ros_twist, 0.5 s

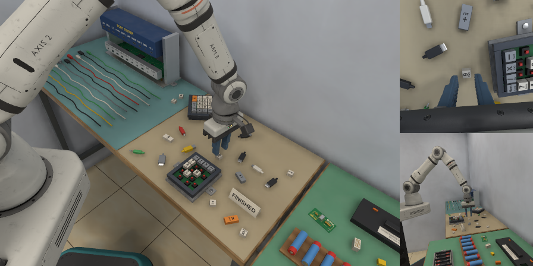R 322 -444 864, 0 0 -100, -72 69 0, 27. Base. Camera -259 -408 1479, 72 3 -69, 9 -100 4

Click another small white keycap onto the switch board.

twist: {linear: {x: 0.002, y: 0.002, z: -0.048}, angular: {x: 0.00, y: 0.00, z: 0.00}}
gripper: {position: 0.027}
cmd_vel: {linear: {x: 0.000, y: 0.000}, angular: {z: 0.000}}
